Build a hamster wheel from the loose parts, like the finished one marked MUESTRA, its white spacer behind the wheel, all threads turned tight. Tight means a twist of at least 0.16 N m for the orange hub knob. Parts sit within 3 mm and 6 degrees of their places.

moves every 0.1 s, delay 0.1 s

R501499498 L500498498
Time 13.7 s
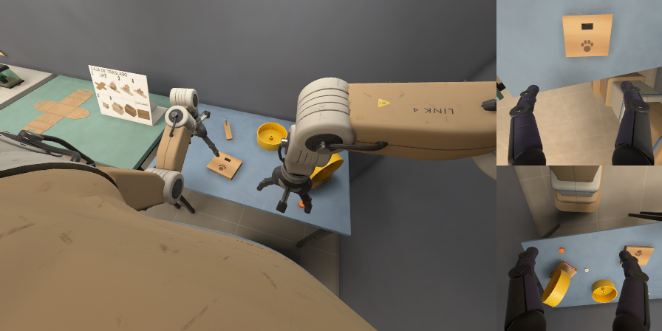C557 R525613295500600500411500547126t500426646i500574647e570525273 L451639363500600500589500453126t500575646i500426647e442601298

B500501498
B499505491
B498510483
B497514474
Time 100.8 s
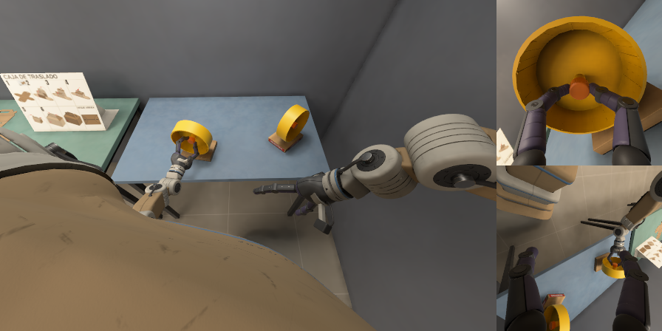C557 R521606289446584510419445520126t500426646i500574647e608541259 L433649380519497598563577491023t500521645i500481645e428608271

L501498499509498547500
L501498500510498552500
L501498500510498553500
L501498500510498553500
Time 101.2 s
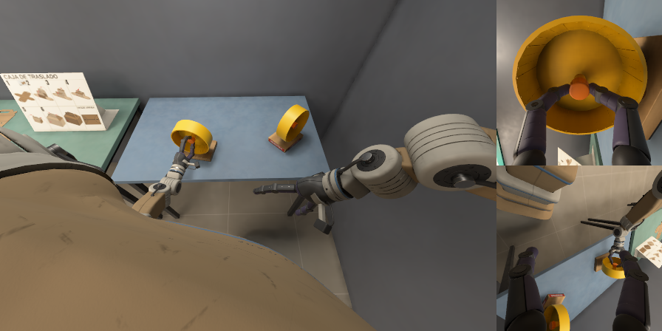C557 R521606289446584510419445520126t500426646i500574647e608541259 L433649381519496598499600504023t500521645i500481645e425607271

L501498500509498552500
L501498501509498552500
L501498501510498552500
L501499500510498552500
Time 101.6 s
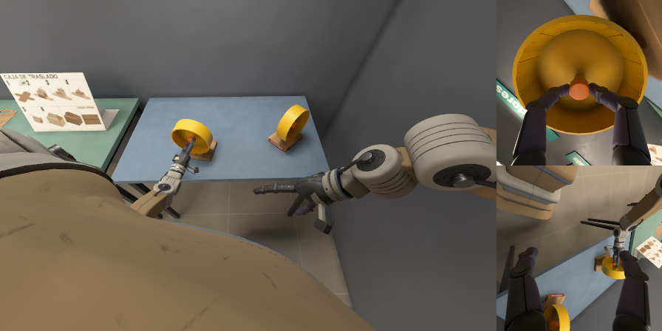C557 R521606289446584510419445520126t500426646i500574647e608541259 L433649382519496598428567516023t500520645i500481645e422606272

L501499501509498553500
L501499501509498552500
L500499501508498545500
L500499500506499530500
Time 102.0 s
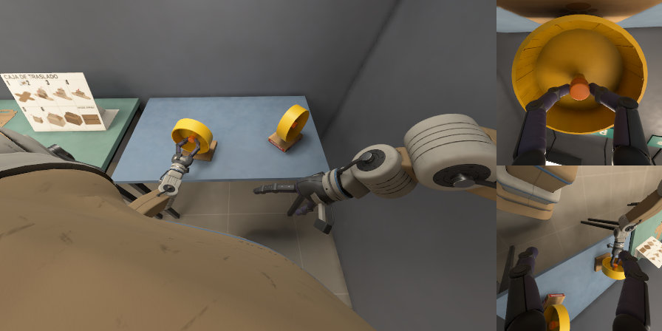C557 R522606289446584510419445520126t500426646i500574647e608541259 L434649382519497598402503519023t500521645i500481645e419605275

L501499500504499520500
L501499500503499517500
L501499500503499516500e502501501
L500499500503499517500
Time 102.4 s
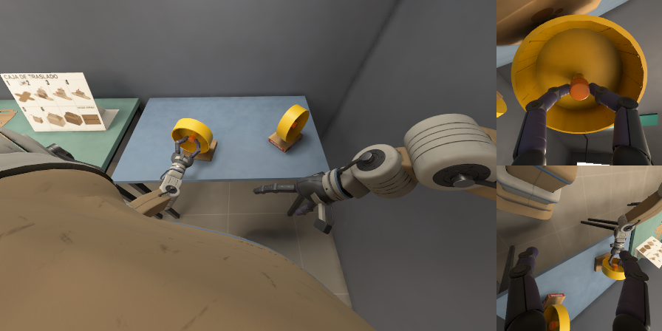C557 R522606289446584510419445520126t500426646i500574647e608541259 L434648382519497598409462516023t500521645i500481645e418605277

L500499499503499517500
L500499499503499517500
L500499500503500516500
L500499500503500516500
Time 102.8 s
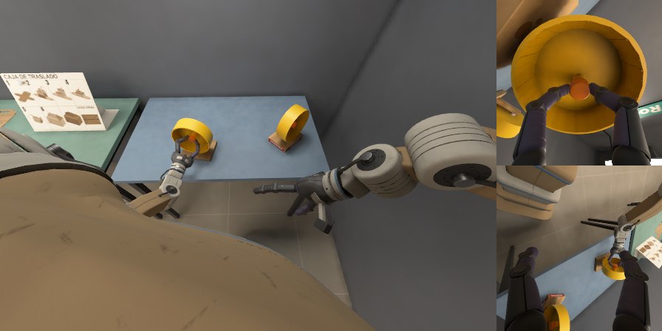C557 R522605289446584510419445520126t500426646i500574647e608541259 L433648382519497598422439513023t500521645i500481645e418605277

L500499500503499517500
L500499500503499517500
L500499500503499515500
L500499500502499510500
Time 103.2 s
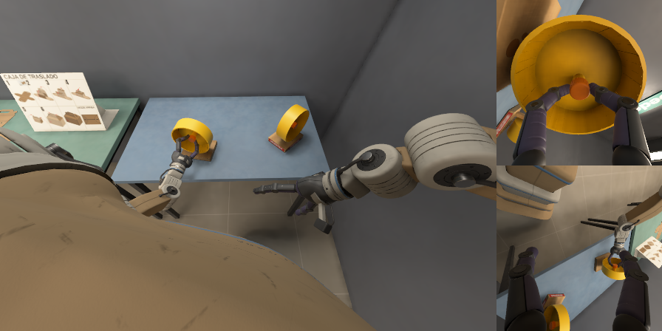C557 R522605289446584510419445520126t500426646i500574647e608541259 L433648382519497598440421509023t500521645i500481645e417604278

L500498499499500495500
hold
hold
hold
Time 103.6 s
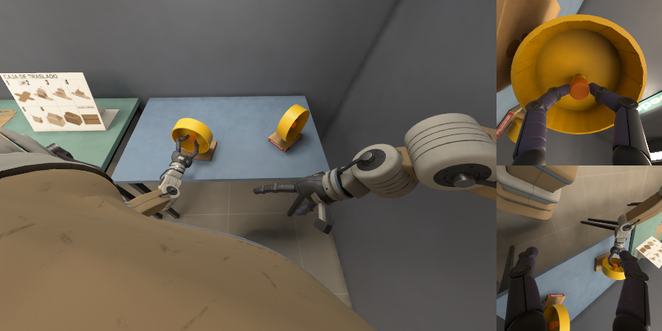C557 R522605289446584510419445520126t500426646i500574647e608541259 L433648382519497598438422510023t500521645i500481645e416604278

hold
L501498499501500505500
L501498499502500510500
L500498499502500507500
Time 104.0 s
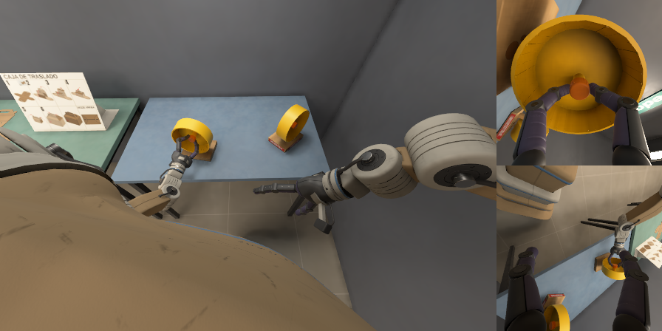C557 R522605289446584510419445520126t500426646i500574647e608541259 L434648382519497598442419509023t500521645i500481645e416604278

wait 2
Lt500480492i500528488
Lt500493498i500510497
Lt500501500i500499500
Lt500503500i500497500
Lt500505500i500496500
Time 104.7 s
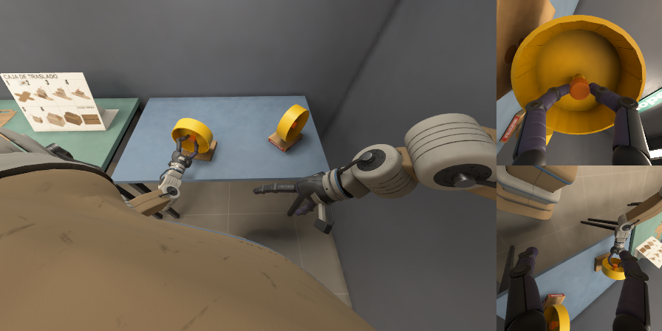C557 R521605289446584510419445520126t500426646i500574647e608541259 L433648382520497598445417508024t500521645i500480646e416604278

Lt500513500i500487500
Lt500511501
Lt500507501i500490501
Li500496501
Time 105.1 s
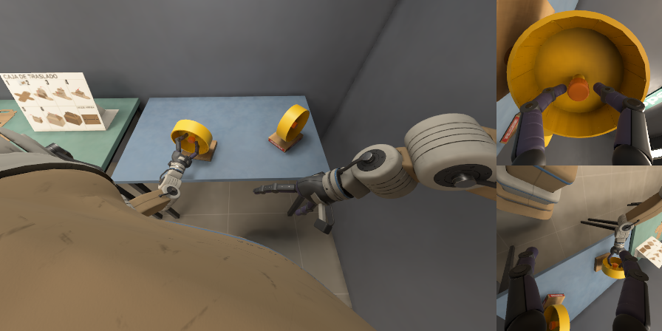C557 R522605289446584510419445520126t500426646i500574647e608541259 L433648382519497598445417508041t500530645i500472646e417604278

hold
L500498498
L500498493
L498497485
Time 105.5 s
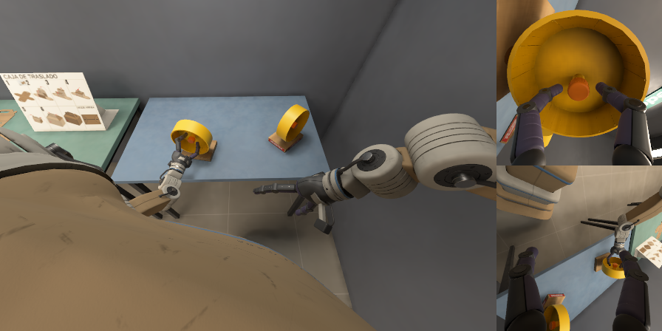C557 R522605289446584510419445520126t500426646i500574647e608541259 L433648382519497598445417508052t500534646i500466647e416604278

L496495472
L494493462
L492492456
L492493457
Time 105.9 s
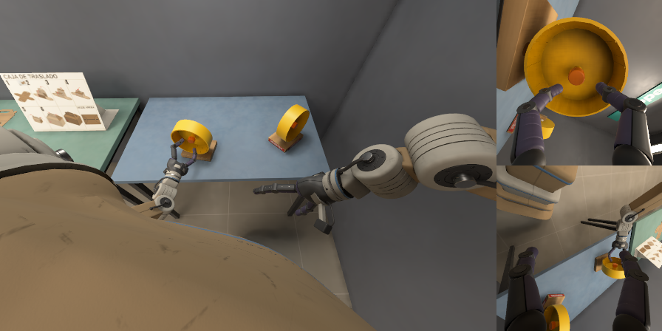C557 R521605289446584510419445520126t500426646i500574647e608541259 L431647369519497598445417509052t500534646i500466647e411603269

L494494464
L496495471
L498496479
L499496487
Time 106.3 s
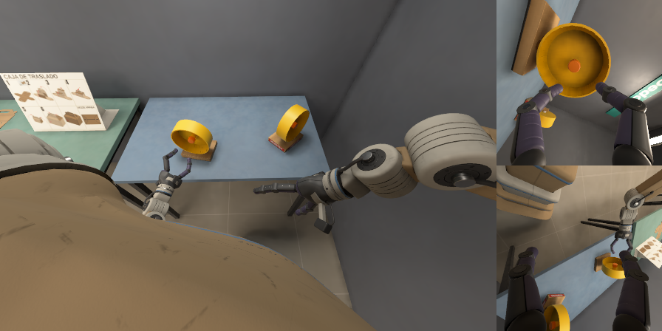C557 R522605289446584510419445520126t500426646i500574647e608541259 L429645355519497598445417509052t500534646i500466647e405599257

hold
hold
L500499499
hold
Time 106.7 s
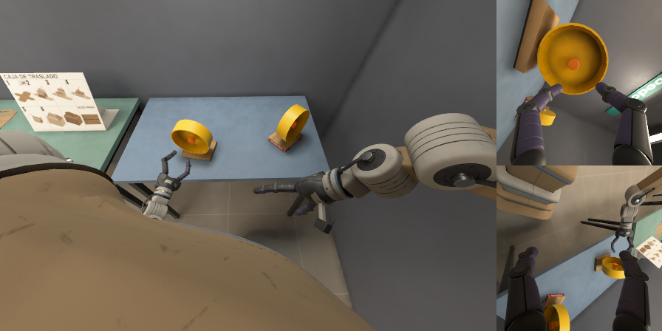C557 R522605289446584510419445520126t500426646i500574647e608541259 L428644353519497598445417508052t500534646i500466647e404599255

hold
hold
hold
hold
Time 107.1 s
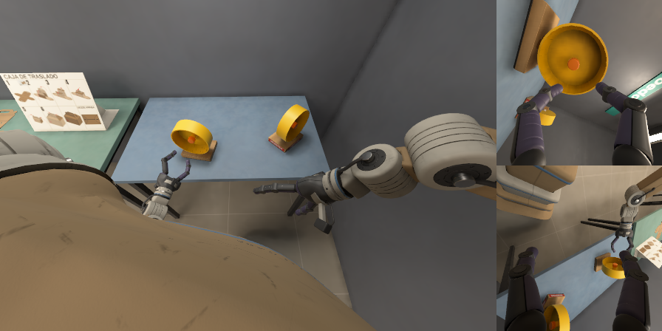C557 R522605289446584510419445520126t500426646i500574647e608541259 L428644353519497598445417508052t500534646i500466647e404599255

hold
hold
L501498499
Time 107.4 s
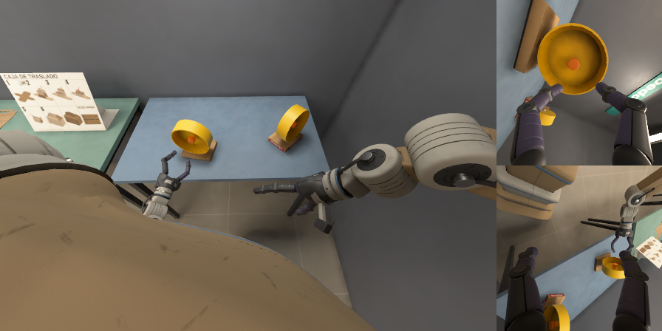C557 R522605289446584510419445520126t500426646i500574647e608541259 L428645353519497598445417508052t500534646i500466647e404599255

hold
hold
hold
hold
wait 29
done
